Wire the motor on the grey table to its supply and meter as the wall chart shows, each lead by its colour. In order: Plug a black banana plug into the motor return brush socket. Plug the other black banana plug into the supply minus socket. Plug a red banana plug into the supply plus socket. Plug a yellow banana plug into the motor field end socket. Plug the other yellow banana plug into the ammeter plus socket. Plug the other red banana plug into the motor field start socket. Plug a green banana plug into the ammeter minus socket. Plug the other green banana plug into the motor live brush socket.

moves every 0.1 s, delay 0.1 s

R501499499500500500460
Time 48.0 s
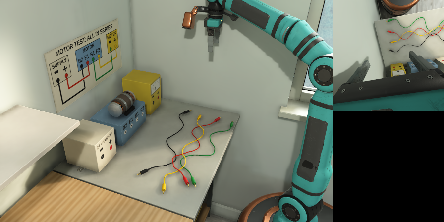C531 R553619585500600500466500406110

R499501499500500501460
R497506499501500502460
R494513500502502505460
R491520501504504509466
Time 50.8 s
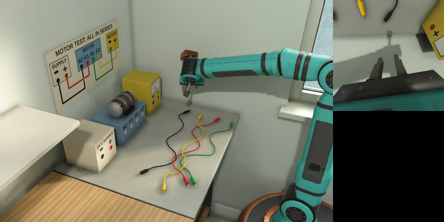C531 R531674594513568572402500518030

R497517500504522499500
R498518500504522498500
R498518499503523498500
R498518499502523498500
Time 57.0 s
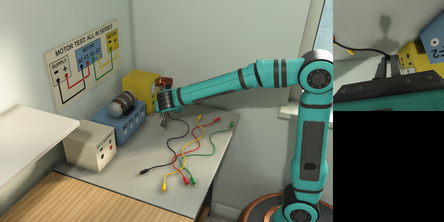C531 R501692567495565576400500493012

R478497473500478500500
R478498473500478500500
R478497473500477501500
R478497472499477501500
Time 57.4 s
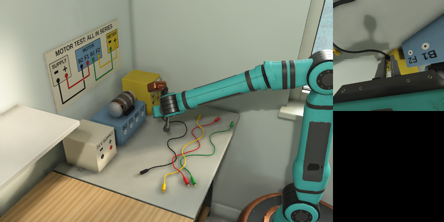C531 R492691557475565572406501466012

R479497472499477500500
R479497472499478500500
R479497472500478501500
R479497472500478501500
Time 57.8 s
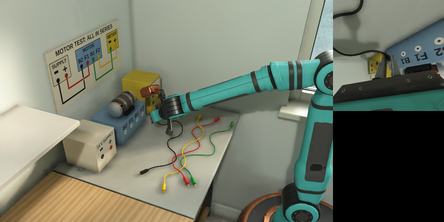C531 R484691546456565562419501441012

R479497471500477500500
R479497471499477500500
R479497471499477500500
R480498471499478501500
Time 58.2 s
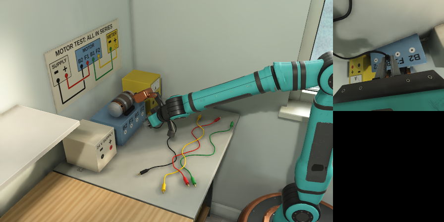C531 R476690536440565547439501421012

R481498472499479501500
R484498476499483501500
R487497481500488500500
R492498488500493500500
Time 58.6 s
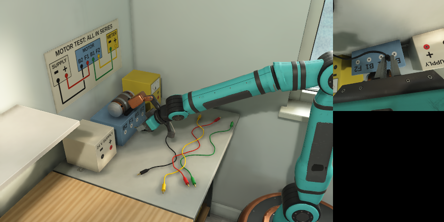C531 R470690527431565532458501409012

hold
hold
R501499500
hold
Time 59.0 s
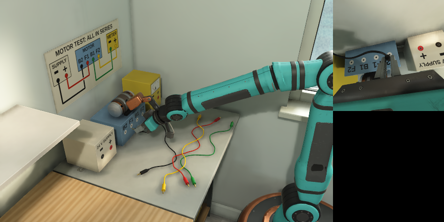C531 R469690525430565530460501408012

hold
R499503500
R497509501
R492515503
R489517505
R488513506
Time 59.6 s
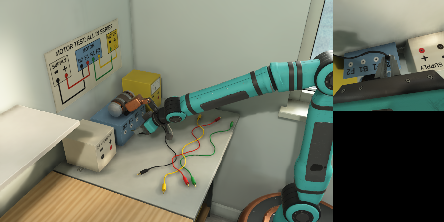C531 R467693526430565530460501408012

R490507505
R492501504
R493498503
R492498504
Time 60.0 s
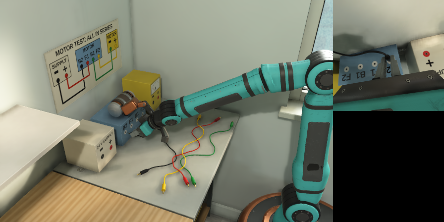C531 R463696528430565530460501408012

R490499504
R488499505
R487498506
R487498506
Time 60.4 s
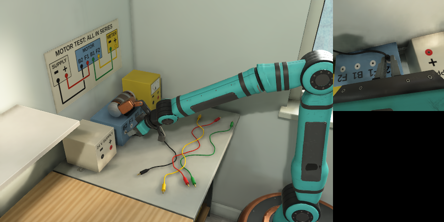C531 R459696529431565531460501408012

R488498506
R489499505
hold
hold
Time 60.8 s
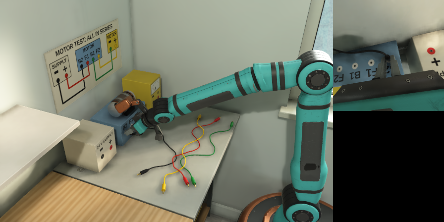C531 R458696530432566530460501408012

R497499502
R501499500
R502499499
hold
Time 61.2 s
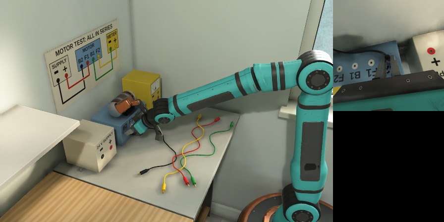C531 R458696530431565530460501408012

hold
hold
R501498500500500500518
hold
hold
